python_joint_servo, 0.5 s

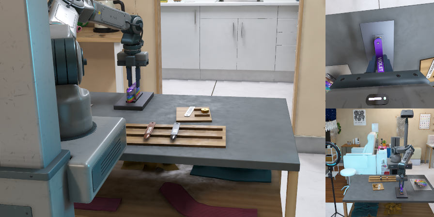R joints -23 73 -56 60 57 72 154, 730 -12 76, 0 0 -100, -2 -100 0, 19. Torso joints 565. Base. Camera -912 -427 508, 94 17 -30, 18 -98 -2
arm.servo_j([-0.395, 1.269, -0.983, 1.050, 0.987, 1.252, 2.693])
arm.gripper.move(0.019)
torso.move(0.565)
base.move(0.000, 0.000, 0.000)

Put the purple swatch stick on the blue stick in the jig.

arm.servo_j([-0.393, 1.289, -0.969, 1.055, 0.995, 1.227, 2.689])
arm.gripper.move(0.010)
